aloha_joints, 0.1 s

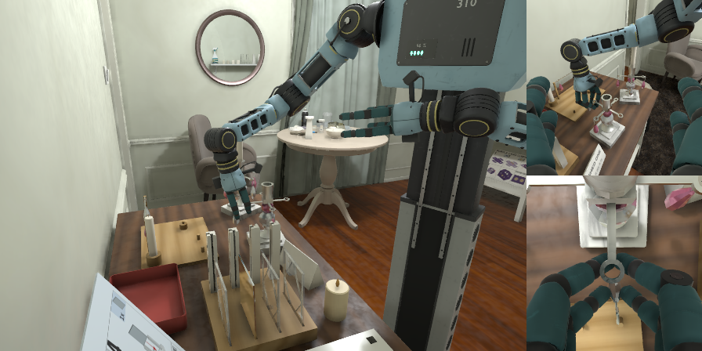R joints 9 44 -19 77 54 -88 -55, 377 -387 905, -21 13 -97, 51 86 0, 0, tips 19 -6 131, 19 7 130, -19 13 131, -19 -11 131. L joints 2 36 -50 134 -110 34 -134, 267 -98 1188, 7 -98 -17, -100 -7 0, 112, tips 19 66 131, 19 -66 131, -19 -66 131, -19 66 131. Torso joints 920. Base. Camera 926 262 1306, -66 -68 -32, -71 70 0
[0.042, 0.632, -0.879, 2.337, -1.925, 0.588, -2.337, 1.00, 0.019, 0.066, 0.131, 0.019, -0.066, 0.131, -0.019, -0.066, 0.131, -0.019, 0.066, 0.131, 0.160, 0.760, -0.338, 1.346, 0.938, -1.532, -0.968, 0.00, 0.019, -0.006, 0.131, 0.019, 0.007, 0.130, -0.019, 0.013, 0.131, -0.019, -0.011, 0.131, 0.920, 0.000, 0.000, 0.000]

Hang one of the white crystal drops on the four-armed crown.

[0.043, 0.632, -0.879, 2.336, -1.923, 0.588, -2.337, 1.00, 0.019, 0.066, 0.131, 0.019, -0.066, 0.131, -0.019, -0.066, 0.131, -0.019, 0.066, 0.131, 0.086, 0.788, -0.314, 1.446, 0.953, -1.537, -0.920, 0.00, 0.019, -0.004, 0.130, 0.019, 0.004, 0.129, -0.019, 0.007, 0.130, -0.019, -0.005, 0.129, 0.920, 0.000, 0.000, 0.000]
